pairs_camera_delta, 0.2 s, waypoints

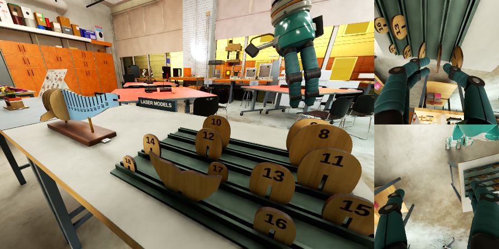R 368 -194 -253, 1 94 34, -75 -22 62, 126, tips 0 -75 146, 12 74 147, -12 74 147. L 227 -55 282, 24 96 17, 44 -26 86, 26, tips 0 22 146, 12 -21 147, -12 -21 147. Base. Head 41 20. Camera 1064, 0 -94 -34

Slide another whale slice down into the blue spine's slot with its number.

R: position x=+0 y=+0 z=+0 rotation rx=+0.0 ry=+0.0 rz=+0.1 | L: position x=+40 y=+11 z=-10 rotation rx=+0.5 ry=+3.5 rz=+0.7 grip=+1 thumb thumb_x=+0 thumb_y=+0 thumb_z=+0 index index_x=+0 index_y=+0 index_z=+0 middle middle_x=+0 middle_y=+0 middle_z=+0 | base forward=+0 left=+0 turn_left=+0.0 | head pan=-0.1 tilt=+0.0
